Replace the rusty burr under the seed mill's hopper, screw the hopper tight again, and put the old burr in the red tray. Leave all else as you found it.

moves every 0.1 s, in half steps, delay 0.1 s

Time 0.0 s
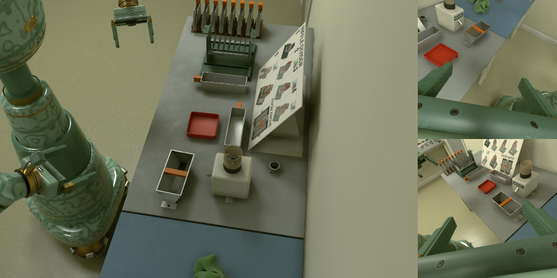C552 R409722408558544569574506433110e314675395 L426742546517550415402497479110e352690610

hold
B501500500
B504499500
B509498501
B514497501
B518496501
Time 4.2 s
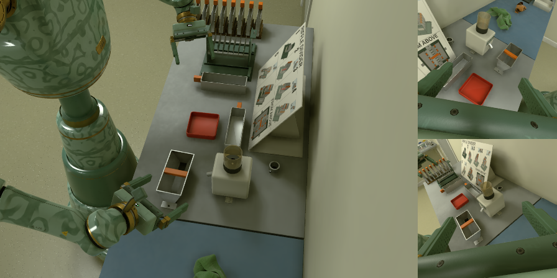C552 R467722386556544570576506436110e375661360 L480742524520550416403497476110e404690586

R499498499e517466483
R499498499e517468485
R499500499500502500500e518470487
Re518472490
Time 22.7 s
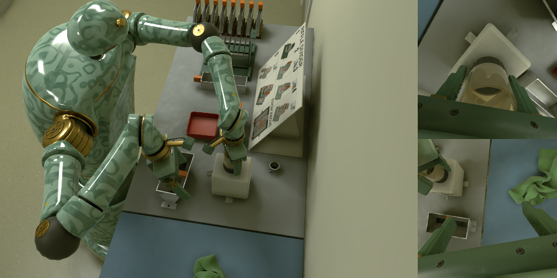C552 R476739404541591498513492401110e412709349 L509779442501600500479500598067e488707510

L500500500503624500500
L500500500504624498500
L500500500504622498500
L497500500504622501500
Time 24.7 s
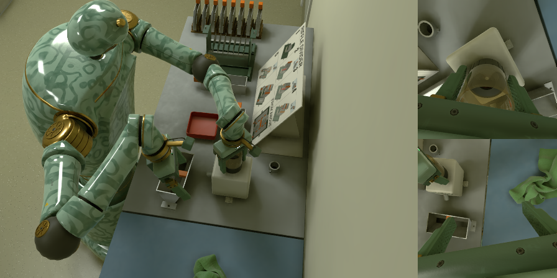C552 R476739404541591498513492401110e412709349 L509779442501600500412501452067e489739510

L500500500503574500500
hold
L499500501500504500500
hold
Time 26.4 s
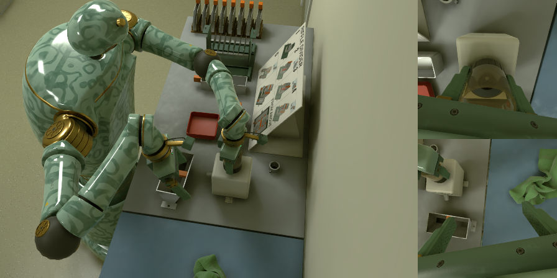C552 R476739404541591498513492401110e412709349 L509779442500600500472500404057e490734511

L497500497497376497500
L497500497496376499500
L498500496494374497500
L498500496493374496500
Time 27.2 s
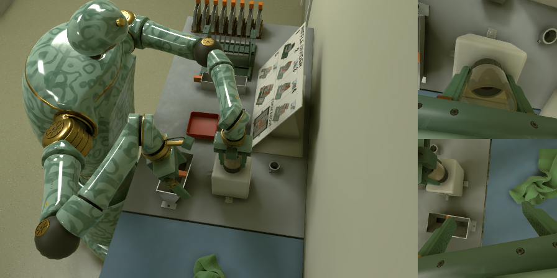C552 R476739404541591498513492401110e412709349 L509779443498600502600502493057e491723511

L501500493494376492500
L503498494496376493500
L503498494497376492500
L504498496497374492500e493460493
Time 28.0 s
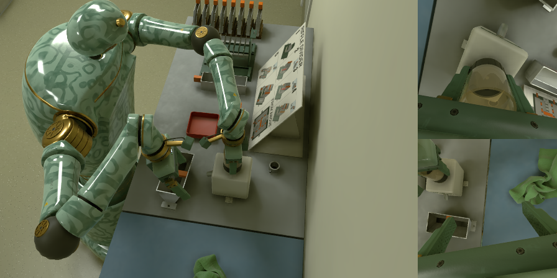C552 R476739404541591498513492401110e412709349 L508779442499600500485500599057e490710511

L504494498498424496500
hold
L503494500
L503494500498500496500
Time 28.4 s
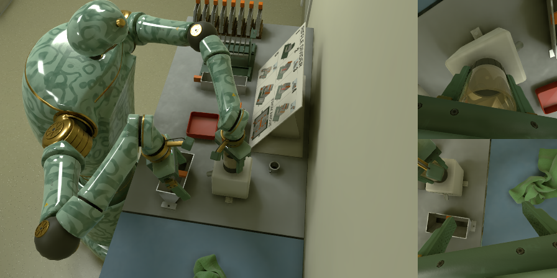C552 R476739404541591498513492401110e412709349 L509779442499600500435499576057e487705508

hold
hold
L503496500498508496510
L503498500500520497500
L500498500501558499500
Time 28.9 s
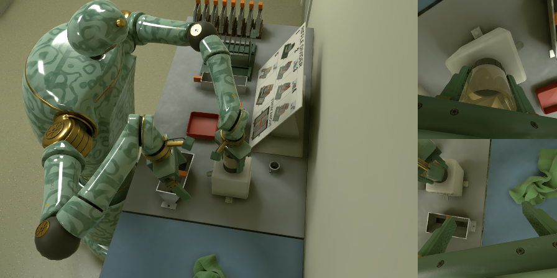C552 R476739404541591498513492401110e412709349 L509778442500600500436500577067e487705509

L500498500501598499500
L499498499503620500500
L499498499503622500500
L499498499503622500500
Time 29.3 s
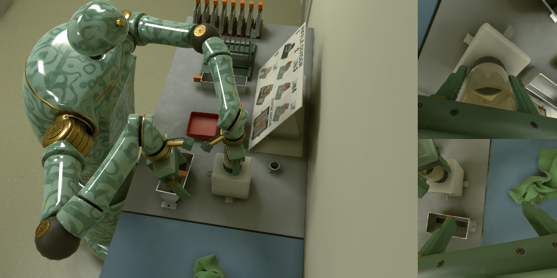C552 R476739404541591498513492401110e412709349 L509778442501600500490500600067e489709510

L500500500503622500500
L500500500504624501500
L500500500504624501500
L500500500503622500500
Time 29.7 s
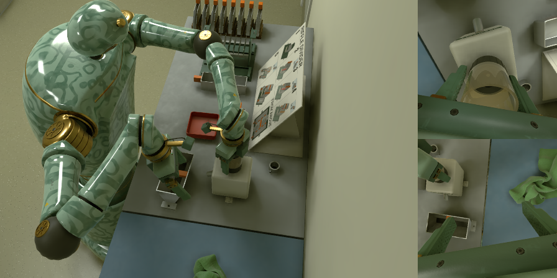C552 R476739404541591498513492401110e412709349 L509778442500600500571500571067e491717512

L499500501503622500500
L499500501504622498500
L500500500504622498500
L499500499503622500500
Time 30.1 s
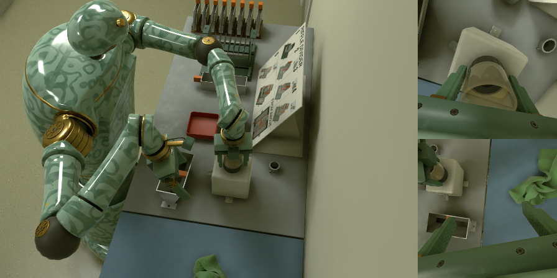C552 R476739404541591498513492401110e412709349 L509778442500600500600500491067e492723512

L497500500503624500500
L499500501504624498500
L500500500504622498500
L500500500504622498500
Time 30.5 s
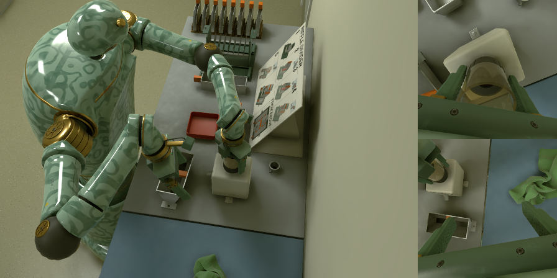C552 R476739404541591498513492401110e412709349 L509779442501600499556499417067e491730512

L500500500503622500500
L499500501504624501500
L499500501506624500500
L499500499504622498500
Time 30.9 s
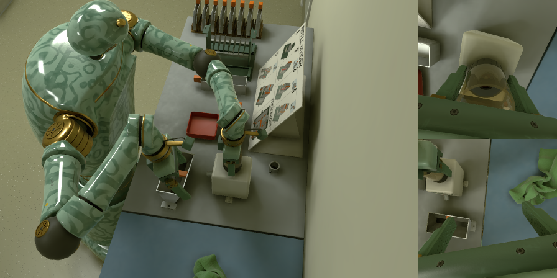C552 R476739404541591498513492401110e412709349 L509779442500600500471500404067e490735511

L499500499503614500484
L499498501501574499500
L497500500500530500500
L499500501
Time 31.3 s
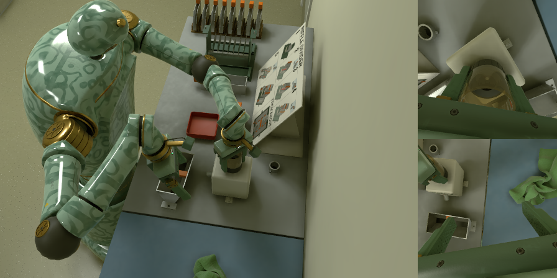C552 R476739404541591498513492401110e412709349 L509779442500600499414500449057e488739510

L499500501501492499493
L499500501500450497504
L499500501500404497500
L499500501497380497500
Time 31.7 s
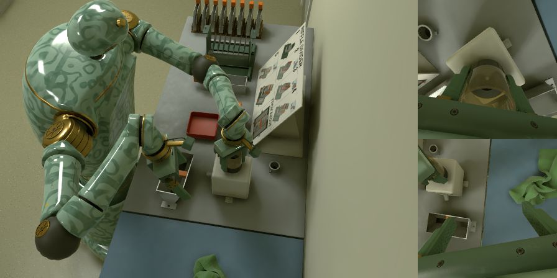C552 R476739404541591498513492401110e412709349 L509779442500600499419499441057e489739510

L497500500497374497500
L496500499497374497500
L496500499496374499500
L496500496496374499500
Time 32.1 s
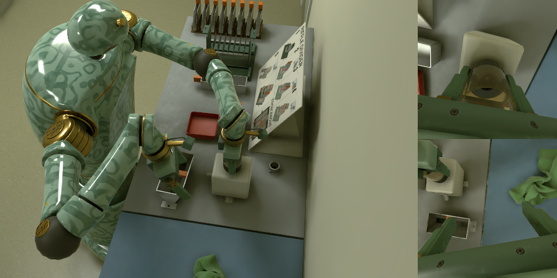C552 R476739404541591498513492401110e412709349 L509779443500600500493500400057e490733511

L496500496496374499500
L497500494494372497500
L496500493493372496500
L497500492493374496500
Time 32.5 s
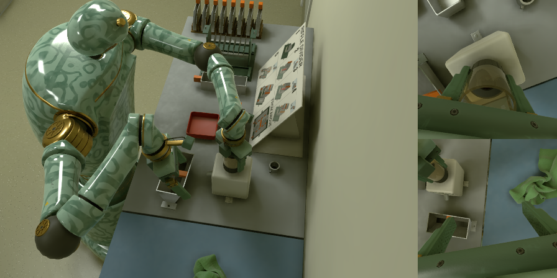C552 R476739404541591498513492401110e412709349 L509779443500600502573501432057e491727511

L498500490491374495500
L500500492491374495500
L501500490493374493500
L503500491493374493500
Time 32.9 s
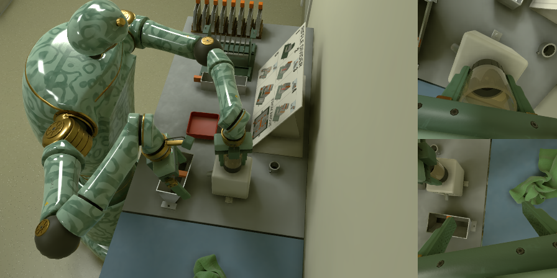C552 R476739404541591498513492401110e412709349 L509779443498600502599502515057e491722511

L503498491494372492500e497460500
L504498493494372492500e496456499
L504498493497374492500
L506496494498374493500
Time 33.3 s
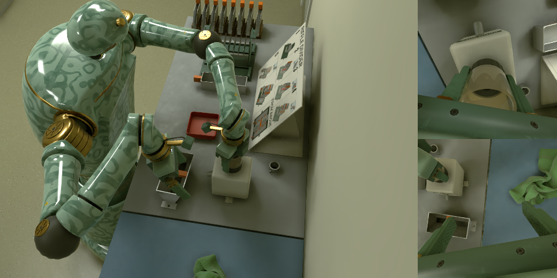C552 R476739404541591498513492401110e412709349 L508778443498600500550501586057e491715512

L504496496497374494500
L506494497497374494500
L506494497497382494500
L504494498498422496500
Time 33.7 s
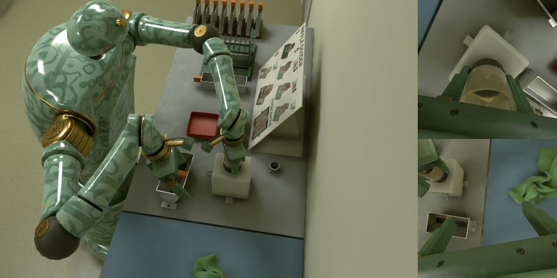C552 R476739404541591498513492401110e412709349 L508778442499600500465500594057e489708510

L504494498498466496500
hold
hold
L503496500498506496510
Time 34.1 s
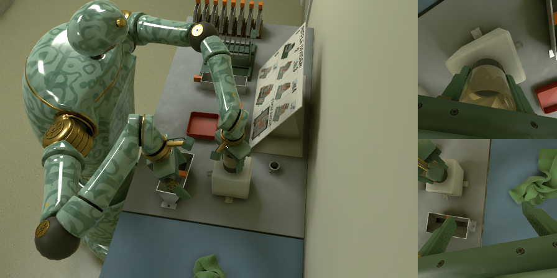C552 R476739404541591498513492401110e412709349 L508778442499600500435499576057e488706509

L503498500498518496500
L503496500500556497500e504506504
L500496500501596499500
L500496500503618500500
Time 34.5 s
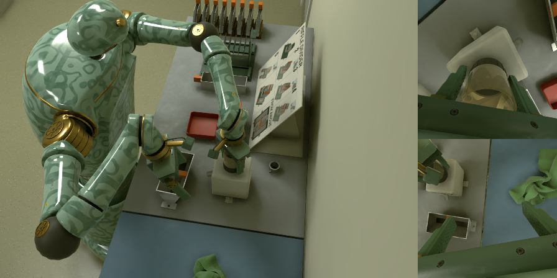C552 R476739404541591498513492401110e412709349 L509778442500600500450500587067e488707510

L500500500503624500500
L500500500504624498500
L500500500504622498500
L500500500504622501500
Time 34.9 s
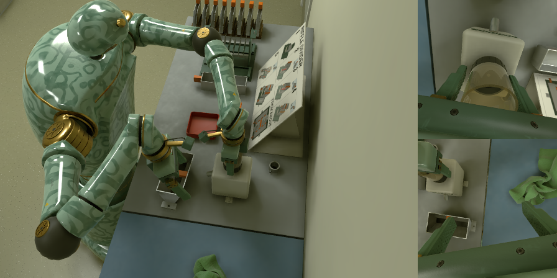C552 R476739404541591498513492401110e412709349 L509778442501600500534500594067e490713511

L500500500504622501500
L500500500503622500500
L499500501503622500500
L499500501504624498500
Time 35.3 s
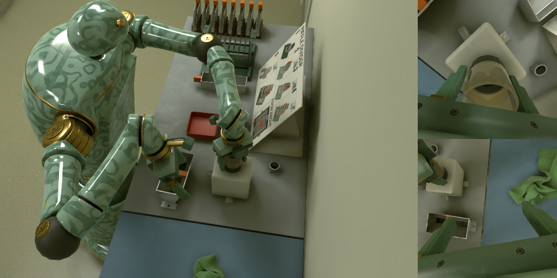C552 R476739404541591498513492401110e412709349 L509778442501600500594500534067e491720512

L499500499504624498500
L499500499503622500500
L499500499504622501500
L499500501504622498500
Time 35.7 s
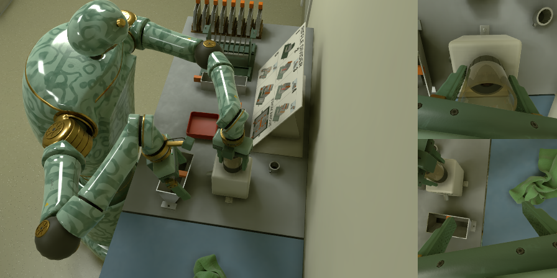C552 R476739404541591498513492401110e412709349 L509778442501600499586499449067e491727512

L499500501504624498500
L500500500503624500500
L500500500503622500500
L499500501504622498500
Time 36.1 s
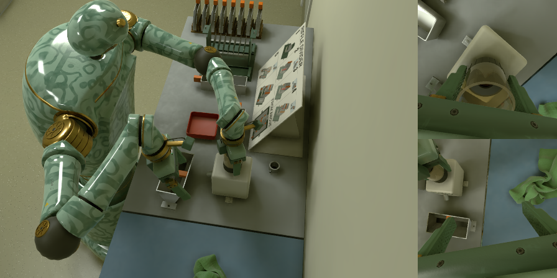C552 R476739404541591498513492401110e412709349 L509778442500600500515500401067e490733511

L499500501504622498500
L499500499504624498500
L499500499504616501484
L500500500503574500500
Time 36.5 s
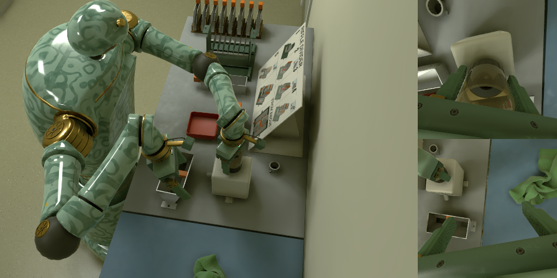C552 R476739404541591498513492401110e412709349 L509779442501600500433500426067e489738510

L499500501500528500500
hold
L499500501501492499500
L499500501500450497493
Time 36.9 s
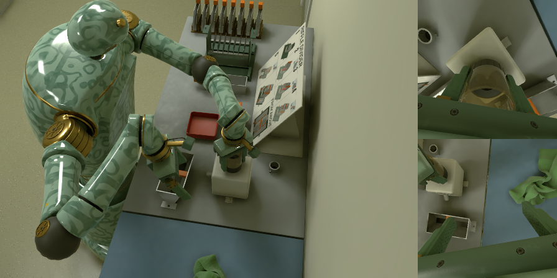C552 R476739404541591498513492401110e412709349 L509778442499600499413499452057e488740509

L497500500500404497504
L497500500497380497500
L497500500497374497500
L496500499497374497500
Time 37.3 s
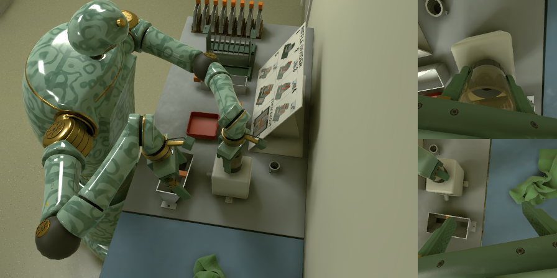C552 R476739404541591498513492401110e412709349 L509778442500600499451499413057e490736510

L494500497497374497500
L496500496496374499500
L494500494494372497500
L496500493494372497500
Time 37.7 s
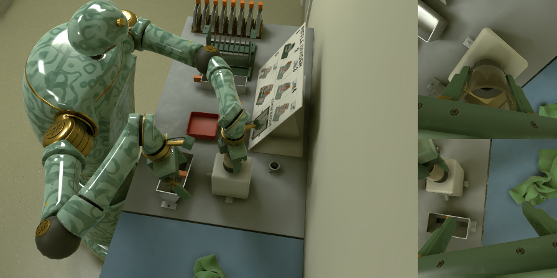C552 R476739404541591498513492401110e412709349 L509778443500600501537501407057e491730511

L496500493494374497500
L497500492493374496500
L498500490491374495500
L498500490493372493500
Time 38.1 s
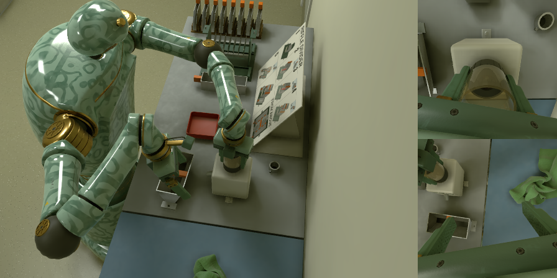C552 R476739404541591498513492401110e412709349 L509778443499600502595502470057e491724511

L501500490493372493500
L501500490494374492500
L504498490494374492500
L504498490495372490500e494458497
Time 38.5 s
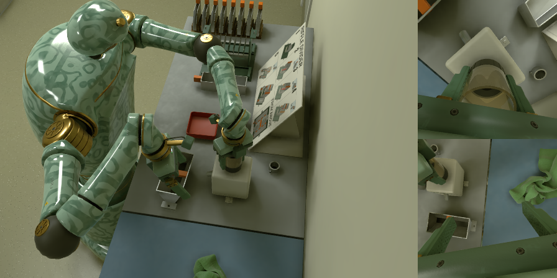C552 R476739404541591498513492401110e412709349 L508778443497600501583502556057e491719512

L504498493497372492500e491454495
L504496493498374493500
L504496496496374496500
L504496496494372497500
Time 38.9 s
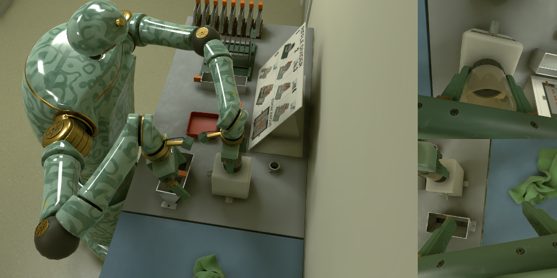C552 R476739404541591498513492401110e412709349 L508778442500600501509499600057e490711510

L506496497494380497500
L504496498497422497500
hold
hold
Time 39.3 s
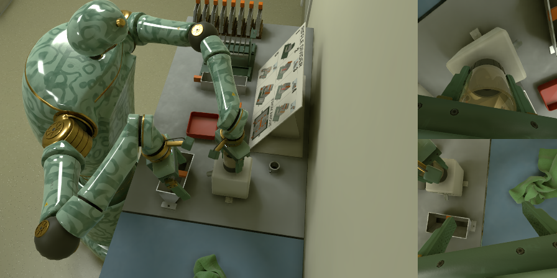C552 R476739404541591498513492401110e412709349 L508778442500600500437500578057e488706509

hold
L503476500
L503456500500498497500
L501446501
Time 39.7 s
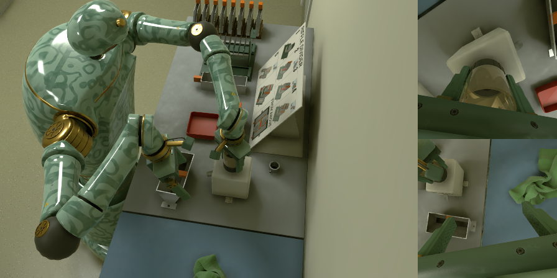C552 R476739404541591498513492401110e412709349 L509776442500600500436500577057e488705509

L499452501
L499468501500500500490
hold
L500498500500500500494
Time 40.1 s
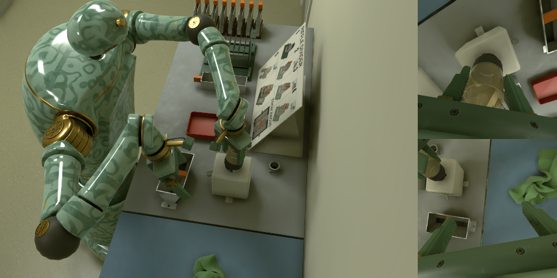C552 R476739404541591498513492401110e412709349 L509767442501600500435501576056e486700510

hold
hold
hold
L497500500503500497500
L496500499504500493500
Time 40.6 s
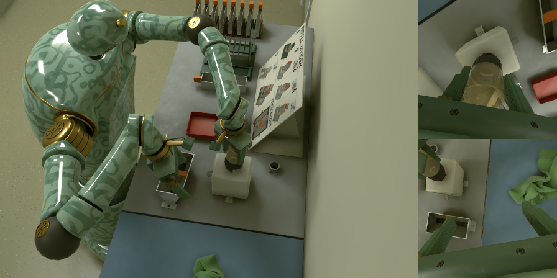C552 R476739404541591498513492401110e412709349 L509767442501600500435501576056e486700510

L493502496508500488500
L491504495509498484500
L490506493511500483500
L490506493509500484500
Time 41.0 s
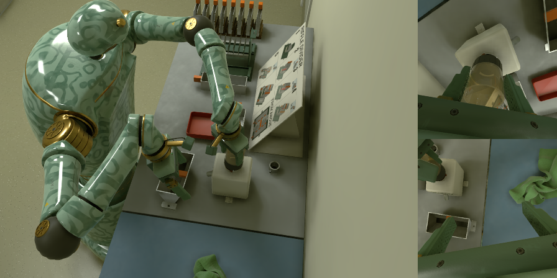C552 R476739404541591498513492401110e412709349 L508768441508600505435501576056e484698506

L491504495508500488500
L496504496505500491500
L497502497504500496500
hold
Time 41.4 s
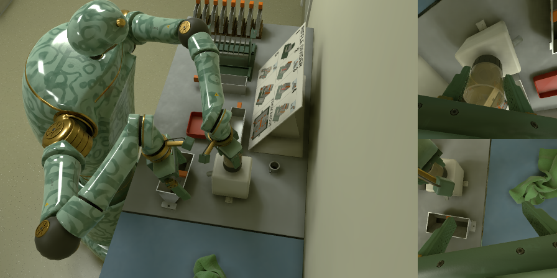C552 R476739404541591498513492401110e412709349 L506769440517598511435503576056e481697502

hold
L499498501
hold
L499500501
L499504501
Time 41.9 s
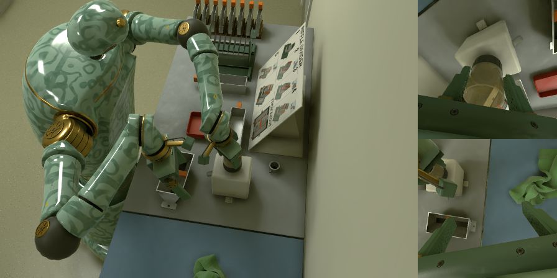C552 R476739404541591498513492401110e412709349 L506769440517598512435502576056e480697501

hold
L500504500500500500520
L497502497499500499500
L499500499
